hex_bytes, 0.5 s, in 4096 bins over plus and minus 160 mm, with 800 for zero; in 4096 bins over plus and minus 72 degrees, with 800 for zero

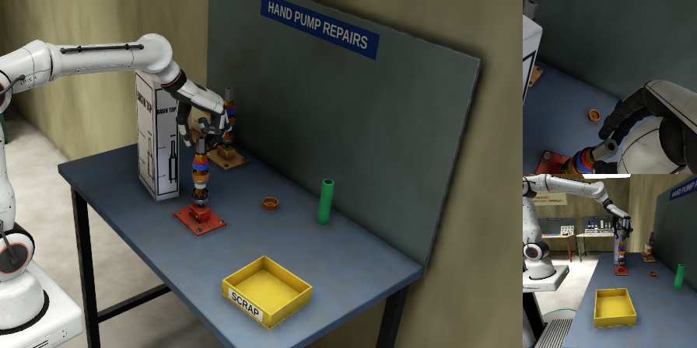R -114 722 1406, -1 100 1, 90 0 43, 32, tips 22 39 177, 34 93 178, 9 93 178, -14 57 94, -30 55 85. Camera 981, 3 50 86, 100 -7 0

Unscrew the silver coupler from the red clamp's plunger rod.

80E80F7FB7F8801C81C47800800800800800800800800800800800800800800800
